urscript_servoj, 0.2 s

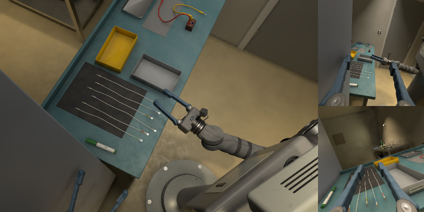R joints -15 14 -38 125 -58 -28 -103, 458 -20 136, 94 32 8, 32 -94 -11, 46. L joints -21 21 60 135 -90 107 -80, 290 319 291, 53 -84 -7, -84 -54 1, 124. Camera 209 253 1075, 23 -25 -94, -56 -83 8
servoj([-0.2563, 0.2524, -0.6650, 2.1888, -1.0148, -0.4894, -1.8036]) # right
rq_move(161) # right
servoj([-0.3708, 0.3620, 1.0392, 2.3532, -1.5698, 1.8689, -1.3936]) # left
rq_move(0) # left

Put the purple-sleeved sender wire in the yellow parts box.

servoj([-0.1684, 0.2952, -0.7710, 2.2463, -0.6033, -0.7674, -2.0333]) # right
rq_move(175) # right
